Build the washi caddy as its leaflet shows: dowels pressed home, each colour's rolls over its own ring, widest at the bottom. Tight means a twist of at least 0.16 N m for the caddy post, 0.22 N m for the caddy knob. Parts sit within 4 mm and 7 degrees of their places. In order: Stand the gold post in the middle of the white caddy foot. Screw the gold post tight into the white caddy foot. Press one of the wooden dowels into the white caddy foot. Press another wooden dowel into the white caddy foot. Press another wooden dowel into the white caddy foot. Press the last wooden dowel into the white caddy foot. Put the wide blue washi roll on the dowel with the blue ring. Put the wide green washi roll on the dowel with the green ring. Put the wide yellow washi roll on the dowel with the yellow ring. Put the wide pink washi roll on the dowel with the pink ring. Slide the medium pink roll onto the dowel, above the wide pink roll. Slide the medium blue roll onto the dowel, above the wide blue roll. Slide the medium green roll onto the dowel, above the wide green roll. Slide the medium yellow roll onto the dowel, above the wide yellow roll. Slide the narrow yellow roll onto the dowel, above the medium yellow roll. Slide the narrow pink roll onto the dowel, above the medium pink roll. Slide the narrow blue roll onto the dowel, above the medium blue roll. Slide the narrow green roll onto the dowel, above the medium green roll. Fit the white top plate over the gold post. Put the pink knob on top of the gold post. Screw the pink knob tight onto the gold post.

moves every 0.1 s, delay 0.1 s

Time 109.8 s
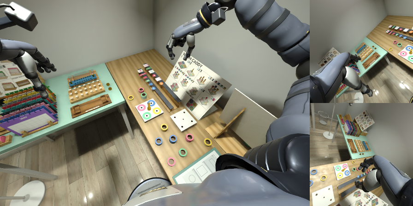C552 R528569363500600500404500529035t515522624i523572626m506571625r490540566l479539560e611548314 L426559315500600500534500406096t515512623i521394624m504394625r487393622l472396602e373538246 E480552

hold
hold
B500500499
B500500493
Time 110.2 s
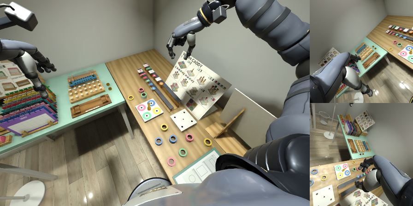C552 R528568363500600500404500529035t515522624i523572626m506571625r490540566l479539560e611548315 L426559315500600500534500406096t515512623i521394624m504394625r487393622l472396602e373538246 E480552

B500500484
B500500473
R503500500 B500500464
L502500501 B500500456
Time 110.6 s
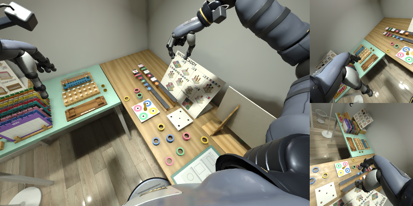C552 R528568363500600500404500529035t515522624i523572626m506571625r490540566l479539560e611548315 L426559315500600500534500406096t515512623i521394624m504394625r487393622l472396602e373538246 E480552

L502500501 B500500448
B500500441
R501500499 B500500435
L501499500 B500500430
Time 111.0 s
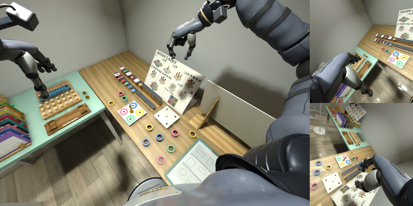C552 R528568363500600500404500529035t515522624i523572626m506571625r490540566l479539560e611548314 L426559316500600500534500406096t515512623i521394624m504394625r487393622l472396602e373538246 E480552

B500500425
R501500500 B500500422
B500500421
B500500420
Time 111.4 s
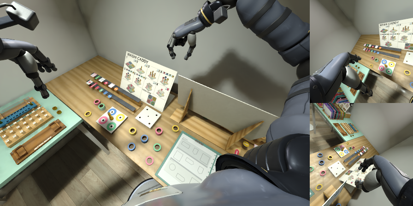C552 R528568363500600500404500529035t515522624i523572626m506571625r490540566l479539560e608548317 L427559316500600500534500406096t515512623i521394624m504394625r487393622l472396602e373537242 E480552

L500500499 B499500420
B499500422
B500500424
B500500428
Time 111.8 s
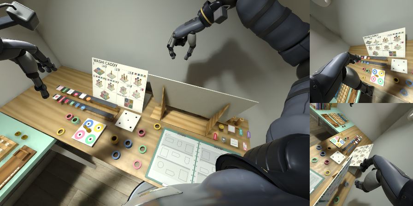C552 R528568363500600500404500529035t515522624i523572626m506571625r490540566l479539560e611548314 L427559316500600500534500406096t515512623i521394624m504394625r487393622l472396602e373537247 E480552

B500500433
B500500440
B500500447
B500500454
